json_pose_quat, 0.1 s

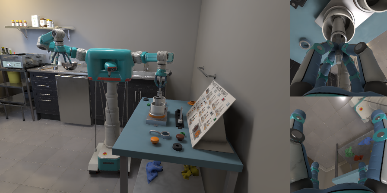R 327 -333 339, 0 1 -100, 0 100 1, 126, tips 0 -73 123, 72 0 123, 0 72 123, -72 0 123. L 498 455 215, 0 -1 -100, 99 -14 0, 6, tips 0 9 122, 9 0 122, 0 -11 122, -11 0 122. Base. Camera 1696 340 500, -96 1 -29, -1 100 4
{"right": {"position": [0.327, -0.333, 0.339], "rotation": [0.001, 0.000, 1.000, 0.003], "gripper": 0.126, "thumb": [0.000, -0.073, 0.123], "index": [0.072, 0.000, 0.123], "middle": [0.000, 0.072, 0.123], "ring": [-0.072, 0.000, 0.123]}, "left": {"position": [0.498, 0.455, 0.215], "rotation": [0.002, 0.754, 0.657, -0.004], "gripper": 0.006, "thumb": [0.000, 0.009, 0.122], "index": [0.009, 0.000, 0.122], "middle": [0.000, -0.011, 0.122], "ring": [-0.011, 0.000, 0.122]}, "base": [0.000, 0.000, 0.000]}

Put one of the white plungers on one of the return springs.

{"right": {"position": [0.328, -0.332, 0.339], "rotation": [0.000, 0.000, 1.000, 0.002]}, "left": {"position": [0.498, 0.455, 0.209], "rotation": [0.000, 0.754, 0.657, -0.006], "gripper": 0.000, "thumb": [0.000, 0.004, 0.120], "index": [0.001, 0.000, 0.118], "middle": [-0.001, -0.002, 0.118], "ring": [-0.002, 0.000, 0.118]}}
